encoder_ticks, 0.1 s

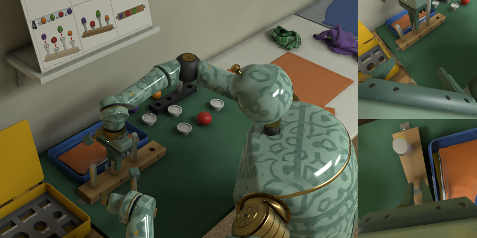R joints 112 21 -101 84 -113 99 -30, 575 -87 69, -1 0 -100, 88 -47 0, 19. L joints 59 55 -38 136 99 -80 6, 469 122 133, 34 -65 -68, -94 -22 -26, 110. Torso joints 187. Base. Camera 172 1055 1172, 15 -78 -60, -97 -24 7
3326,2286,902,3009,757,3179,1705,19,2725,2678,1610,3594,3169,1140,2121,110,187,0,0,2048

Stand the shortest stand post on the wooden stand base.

3317,2286,900,3009,753,3170,1710,0,2725,2678,1610,3594,3169,1140,2122,110,187,0,0,2048
